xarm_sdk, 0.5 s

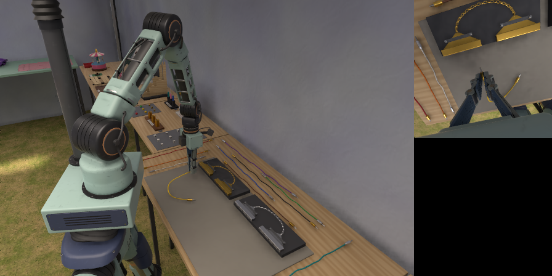R 269 367 78, -1 -1 -100, 40 -92 1, 8. Base. Camera 254 -689 791, 7 88 -47, 100 -8 -1
arm.set_servo_cartesian([268.6, 367.2, 78.0, 179.7, 0.7, 23.3])
arm.set_gripper_position(49)
base.move(0.0, 0.0, 0.0)

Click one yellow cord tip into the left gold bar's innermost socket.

arm.set_servo_cartesian([274.2, 373.8, 54.0, 179.9, 0.3, 23.3])
arm.set_gripper_position(0)
